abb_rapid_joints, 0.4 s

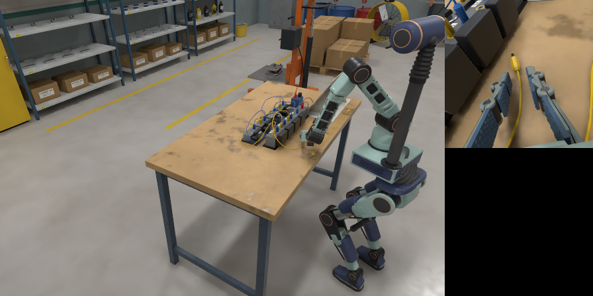R joints -68 38 -11 129 -67 58 -18, 398 143 27, 63 -59 -50, -68 -73 0, 27. Torso joints 278. Base. Camera -559 1472 944, 67 -51 -53, -62 -79 -2
MoveAbsJ [-68.3,37.9,-11.2,128.6,-67.1,57.7,-18.3], vmax, fine, tool0;
g_MoveTo 26.9;
Set_torso [278.0];
Set_base [0.0,0.0,0.0];

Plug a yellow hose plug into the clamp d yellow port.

MoveAbsJ [-68.9,37.8,-13.3,130.0,-69.6,55.5,-17.6], vmax, fine, tool0;
g_MoveTo 23.7;
Set_base [-0.1,0.1,0.0];
